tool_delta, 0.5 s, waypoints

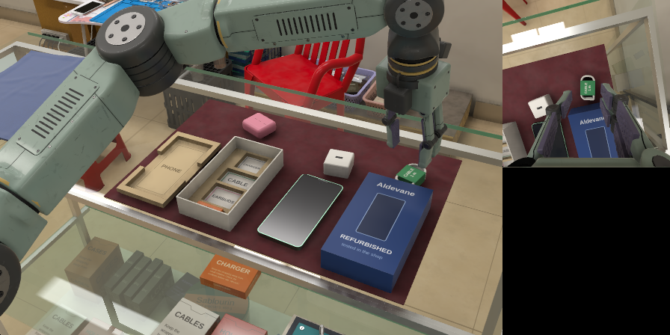R 209 507 679, 13 98 15, 73 0 -68, 48. Camera 1498, -4 62 78, 100 6 0

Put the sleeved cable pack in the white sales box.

R496503549499502501500
